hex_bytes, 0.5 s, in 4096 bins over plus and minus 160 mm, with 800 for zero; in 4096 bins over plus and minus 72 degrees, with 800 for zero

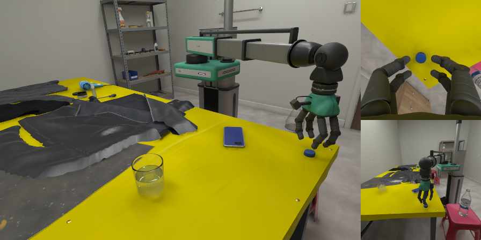R 391 335 570, 0 100 0, -13 0 99, 42, tips 18 -29 147, 18 29 146, -18 29 147, -18 -29 147. Camera 1141, -2 39 92, 100 6 0

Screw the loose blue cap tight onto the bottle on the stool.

8007FE9B7800800800AA1800800800800800800800800800800800800
